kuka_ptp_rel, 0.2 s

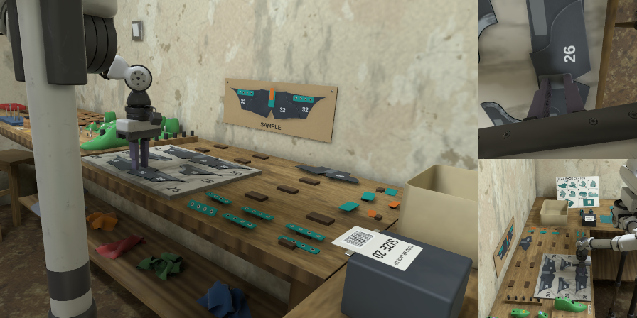R joints -95 104 109 139 95 67 48, 509 157 28, 0 0 -100, -100 1 0, 20. Torso joints 636. Base. Camera -103 -539 280, 82 52 -24, 54 -84 6

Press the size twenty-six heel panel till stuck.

PTP_REL {A1 -0.34, A2 0.60, A3 -1.00, A4 0.28, A5 -1.08, A6 0.25, A7 0.28}
